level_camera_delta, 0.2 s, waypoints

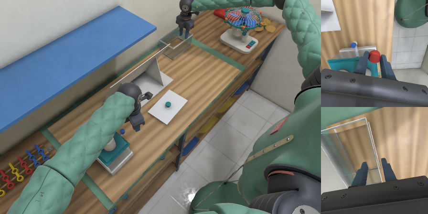R 149 866 1161, 0 100 0, 71 0 -70, 34. L -108 776 439, 0 100 0, 50 0 -87, 29. Base. Camera 1021, 0 82 57, 100 0 0

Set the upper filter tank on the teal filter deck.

R500500500 L469473489500481500489 B500500500
